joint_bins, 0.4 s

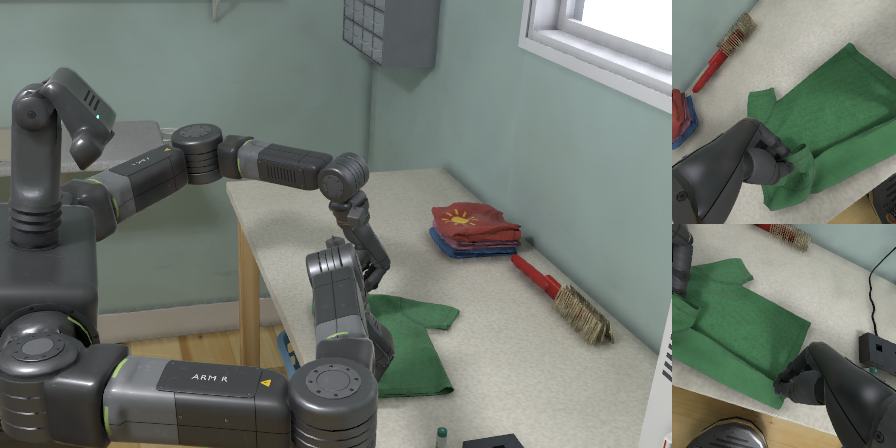R joints 98 27 -87 105 73 -81 92, 480 -11 903, -27 26 -92, 94 -13 -31, 0, tips 14 42 126, 22 48 125, 2 50 127, -12 47 122, -28 49 109. L joints 107 40 -94 88 88 -81 40, 545 193 926, -38 5 -92, -91 13 38, 0, tips 14 -40 125, 22 -51 126, 4 -50 126, -12 -47 122, -28 -48 110. Torso joints 215. Base. Camera 131 -1046 1638, 27 88 -40, 96 -28 3

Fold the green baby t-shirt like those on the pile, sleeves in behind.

128 125 126 115 140 129 118 1 128 128 128 128 128 128 128 128 128 128 128 128 128 128 128 123 117 127 108 133 123 118 1 128 128 128 128 128 128 128 128 128 128 128 128 128 128 128 128 128 128 128
